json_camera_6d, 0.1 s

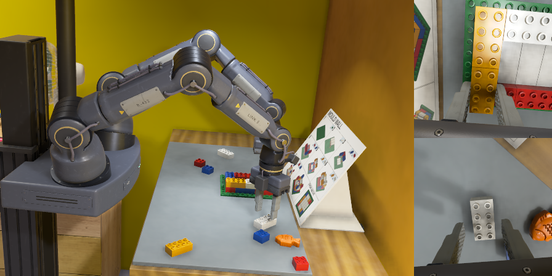R 169 208 1330, -7 95 32, 66 28 -70, 48. L 209 120 1604, -6 95 31, -100 -7 0, 31. Base. Camera 666, 7 -95 -32
{"right": {"position": [0.169, 0.208, 1.330], "rotation": [0.752, -0.161, 0.640, 0.656, 0.281, -0.700], "gripper": 0.048}, "left": {"position": [0.209, 0.120, 1.604], "rotation": [-0.019, 0.312, -0.950, -0.998, -0.067, -0.002], "gripper": 0.031}, "base": [0.000, 0.000, 0.000]}

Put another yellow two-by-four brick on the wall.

{"right": {"position": [0.170, 0.213, 1.331], "rotation": [0.752, -0.160, 0.640, 0.656, 0.281, -0.700], "gripper": 0.048}, "left": {"position": [0.208, 0.124, 1.606], "rotation": [-0.021, 0.313, -0.950, -0.998, -0.068, 0.000], "gripper": 0.018}, "base": [0.000, 0.000, 0.000]}
